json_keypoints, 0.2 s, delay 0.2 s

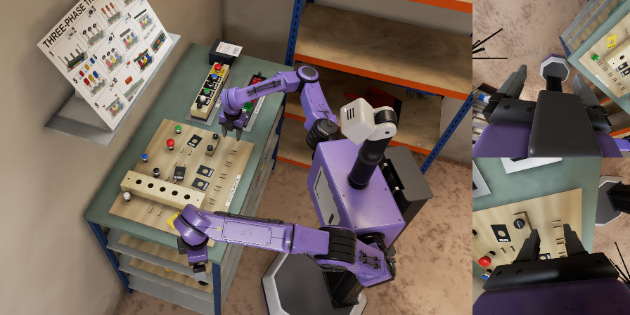R 363 -430 99, 0 -1 -100, -87 49 0, 48. L 564 160 320, 0 0 -100, 0 -100 0, 94. Base. Camera 568 611 1397, -13 -58 -81, -98 18 3
{"right": {"points": [362.9, -429.0, 219.4, 392.1, -446.6, 99.5, 333.2, -413.1, 99.4]}, "left": {"points": [563.9, 160.0, 440.1, 564.1, 103.2, 320.1, 564.0, 217.2, 320.2]}, "base": [0.0, 0.0, 0.000]}

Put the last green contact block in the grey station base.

{"right": {"points": [427.1, -301.0, 214.3, 456.8, -317.8, 94.3, 398.0, -284.2, 94.2]}, "left": {"points": [564.1, 160.2, 440.0, 564.2, 103.2, 319.9, 564.2, 217.2, 320.0]}}
